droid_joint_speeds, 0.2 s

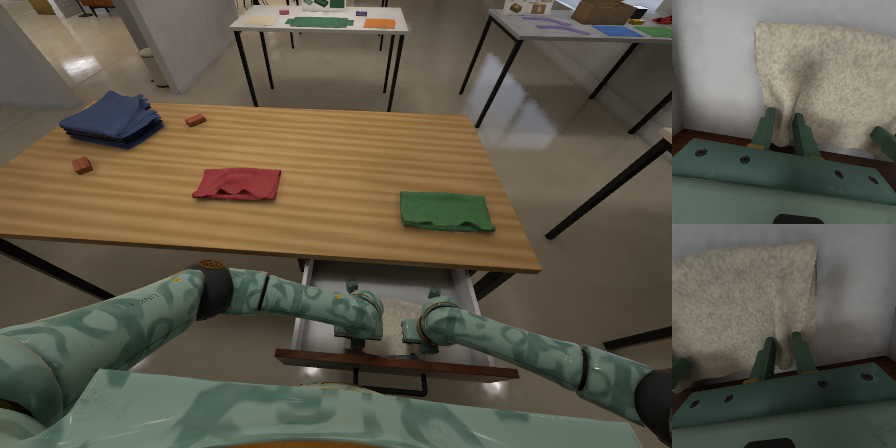R joints 27 42 -76 102 55 -81 -92, 284 -197 711, 3 0 -100, 2 -100 0, 24. L joints 48 4 -103 80 66 -84 -65, 282 -34 718, 3 -1 -100, 0 -100 1, 26. Torso joints 392. Base. Camera 122 6 1421, 60 5 -80, 8 -100 0

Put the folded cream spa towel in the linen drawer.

[0.00, 0.02, 0.01, -0.02, 0.00, 0.04, -0.02, 0.76, 0.00, 0.03, 0.00, 0.02, -0.01, 0.01, 0.00, 0.74, 0.000, 0.000, 0.000, 0.00]
